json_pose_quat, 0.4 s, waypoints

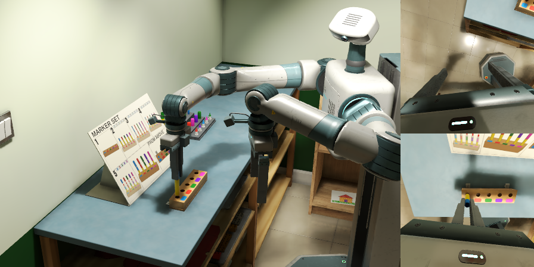R 675 120 931, 0 0 -100, -52 -86 0, 15. L 446 453 1082, 0 0 -100, 0 -100 0, 128. Base. Camera 654 1699 1836, -3 -90 -43, -100 4 0
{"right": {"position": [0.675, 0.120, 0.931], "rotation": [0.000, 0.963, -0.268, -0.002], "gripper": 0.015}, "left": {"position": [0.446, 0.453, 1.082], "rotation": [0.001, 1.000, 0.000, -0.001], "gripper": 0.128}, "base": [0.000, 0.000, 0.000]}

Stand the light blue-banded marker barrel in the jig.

{"right": {"position": [0.675, 0.120, 0.928], "rotation": [-0.002, 0.963, -0.268, -0.002], "gripper": 0.000}, "left": {"position": [0.445, 0.453, 1.082], "rotation": [0.000, 1.000, 0.000, 0.000]}}
